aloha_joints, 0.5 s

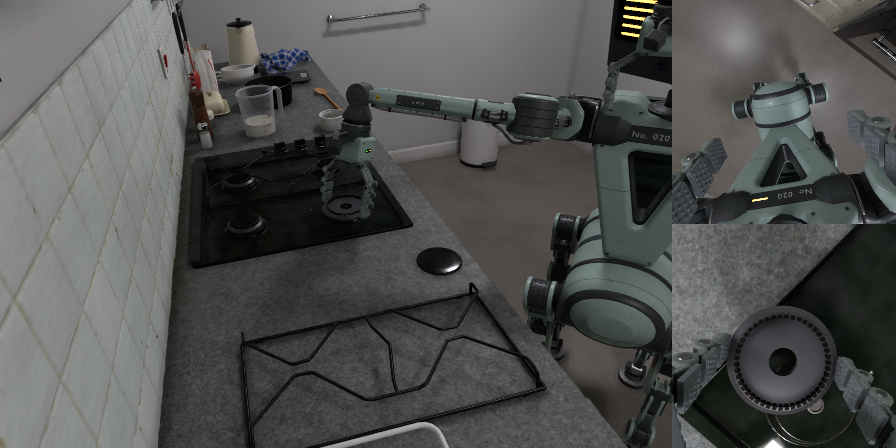R joints 110 0 89 75 86 89 116, 575 -572 61, 28 -6 -96, -21 -98 0, 102. L joints 152 13 -98 89 -29 98 -104, 330 -51 261, 0 0 -100, 0 -100 0, 116. Torso joints 287. Camera 1359 -59 614, -69 -48 -54, -53 85 -7
[2.660, 0.219, -1.715, 1.552, -0.511, 1.712, -1.811, 1.00, 1.915, 0.000, 1.553, 1.307, 1.502, 1.548, 2.032, 0.88, 0.287]

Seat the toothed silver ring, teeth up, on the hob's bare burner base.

[2.660, 0.220, -1.715, 1.553, -0.512, 1.711, -1.811, 1.00, 1.940, 0.067, 1.526, 1.492, 1.479, 1.558, 1.778, 0.74, 0.287]
